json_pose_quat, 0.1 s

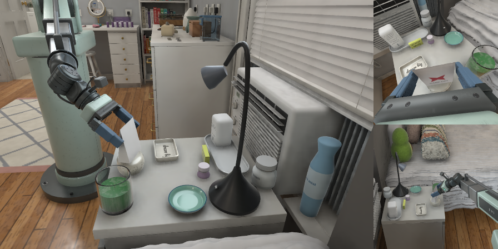R 409 -699 120, 72 -26 -64, -34 -94 -1, 94. Camera 507 -1320 444, 11 89 -44, 99 -11 1
{"arm": {"position": [0.409, -0.699, 0.120], "rotation": [0.072, 0.892, -0.160, 0.416], "gripper": 0.094}}

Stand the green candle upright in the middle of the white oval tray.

{"arm": {"position": [0.401, -0.697, 0.123], "rotation": [0.071, 0.893, -0.160, 0.415]}}
